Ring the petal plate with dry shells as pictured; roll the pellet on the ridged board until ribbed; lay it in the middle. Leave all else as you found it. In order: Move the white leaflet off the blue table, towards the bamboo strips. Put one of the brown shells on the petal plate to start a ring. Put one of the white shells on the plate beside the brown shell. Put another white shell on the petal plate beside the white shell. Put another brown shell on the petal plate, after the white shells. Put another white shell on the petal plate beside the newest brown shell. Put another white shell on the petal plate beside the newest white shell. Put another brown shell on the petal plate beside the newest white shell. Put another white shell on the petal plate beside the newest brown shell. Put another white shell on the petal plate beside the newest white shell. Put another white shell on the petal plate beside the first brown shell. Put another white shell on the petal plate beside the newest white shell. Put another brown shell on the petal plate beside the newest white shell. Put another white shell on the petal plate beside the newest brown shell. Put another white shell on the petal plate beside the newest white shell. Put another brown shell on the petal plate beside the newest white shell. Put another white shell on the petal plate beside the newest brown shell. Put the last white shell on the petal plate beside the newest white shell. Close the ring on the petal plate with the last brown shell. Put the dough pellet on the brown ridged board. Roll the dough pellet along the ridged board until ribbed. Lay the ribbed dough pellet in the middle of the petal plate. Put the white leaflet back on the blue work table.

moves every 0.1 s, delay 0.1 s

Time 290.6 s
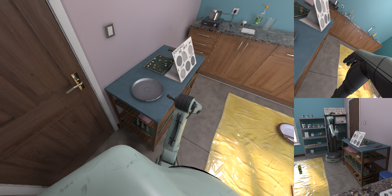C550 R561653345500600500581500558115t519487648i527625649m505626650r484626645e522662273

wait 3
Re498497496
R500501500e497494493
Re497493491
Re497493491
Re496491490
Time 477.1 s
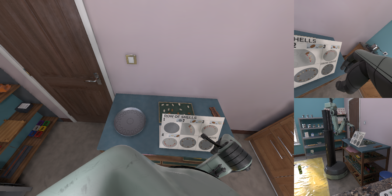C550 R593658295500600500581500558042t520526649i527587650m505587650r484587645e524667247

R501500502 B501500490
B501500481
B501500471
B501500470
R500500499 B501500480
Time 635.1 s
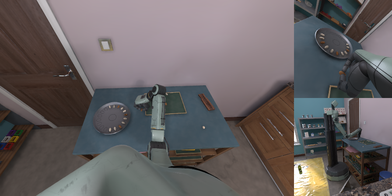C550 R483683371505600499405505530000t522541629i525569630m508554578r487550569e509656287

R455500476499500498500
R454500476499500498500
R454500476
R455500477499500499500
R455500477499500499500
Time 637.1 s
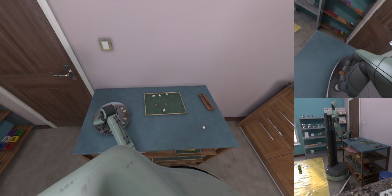C550 R422695339513599495406514530001t522541629i525569631m508554578r487550569e489662269

Rt500498500i500501500
Rt500497500i499504500m500499503r500499503
Ri499505500m500499506r500499506
Rt500499500m500500507r500499507
Rm500500507r500499507
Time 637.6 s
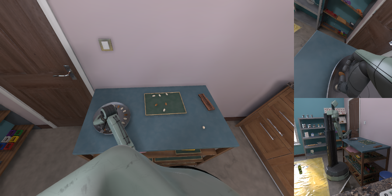C550 R421695339513599495406514530006t522538629i524574631m508553583r487549574e489662269

Rm500500503
Rm500500503r500500503
Rm500500502
hold
Rm500500502r500500501
R500499500
R500495500
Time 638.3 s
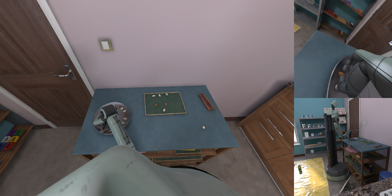C550 R421695339513599495406514530006t522538629i524575631m508552589r487549580e489662270

R500490500
R500483500
R502478500
R509477503
R518479507500500500500t501498500i500502500
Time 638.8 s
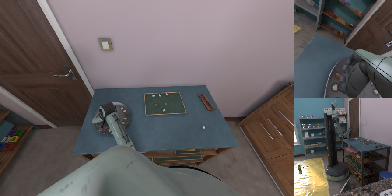C550 R422687339513599496405514530006t522538629i524575631m508552589r487549580e488661272

R531484512500500501500t501497500i500503500
R541489515500500501500t500497500
R546494517500501501500
R548498518500501501500
R548500518501500501500
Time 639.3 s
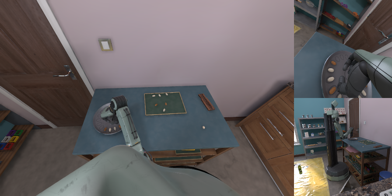C550 R442680347510599496405511531011t522535629i524578631m508553590r487549580e496661275

R548500518501500501500
R549500518500501501500
R549500518500501501500
R548500518
R548500518500501500500
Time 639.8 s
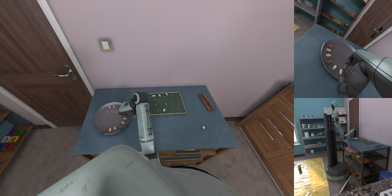C550 R469680357507600497405507531011t522535629i524578631m508553590r487549580e506660279

R548500518501501501500
R548500518501501501500
R548500518500501501500
R547500518500501501500
R548500518501501501500
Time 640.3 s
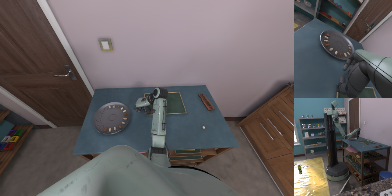C550 R496680367504600498406504533011t522535629i524578631m508553590r487549580e516656287

R548500518
R548500518501500500500
R547499517501501501500
R545499516501501501500
R541500515
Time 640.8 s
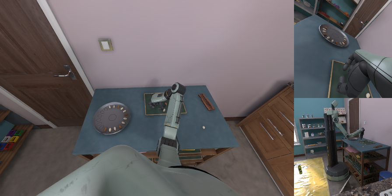C550 R525680378500600499406501534011t522535629i524578631m508553590r487549580e529649296

R531500511501500500500
R519499507
R509499504
R502499501500501500500
hold
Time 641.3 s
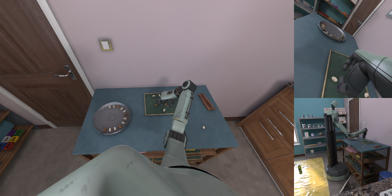C550 R535680382500600500406500534011t522535629i524578631m508553590r487549580e534645299

hold
R500516500
R500531500500501499500
R500534499
R500528499501501500500
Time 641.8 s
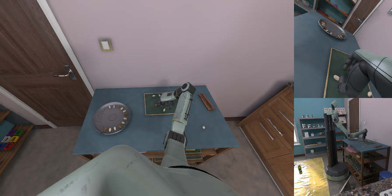C550 R534689382500600499407501535011t522535629i524578631m508553590r487549580e533646297

R500519499
R500511499
hold
hold
Rt500502499i500499500
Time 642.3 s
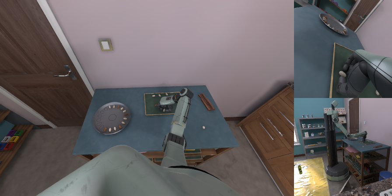C550 R534696382500600500407500536011t522535629i524577630m508553590r487549580e533647296

Rt500505500i500495501
hold
hold
Ri500495500
Ri501495500
Rt500501499
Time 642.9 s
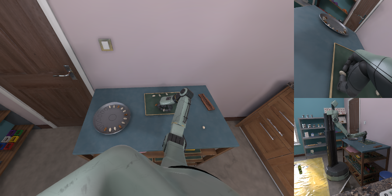C550 R534696382500600501407500536002t522540629i524571630m508552590r487549580e533647296

Rt500499499i500500501
Rt500502498i500499499m500500499r500500499
Rt501503499i500498499m500499496r500500496
hold
R500496500i500497499m500500496r500500496
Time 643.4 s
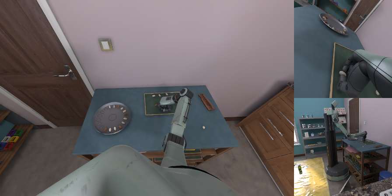C550 R534696382500600500407500536001t522541628i524569630m508552586r487549577e533647296

R500490500t500503499m500500496r500500497
R500483500m500500496r500500497
R500478500m500500496r500500497
R500477500m500500496r500501497
R500480500i501497499r500501497
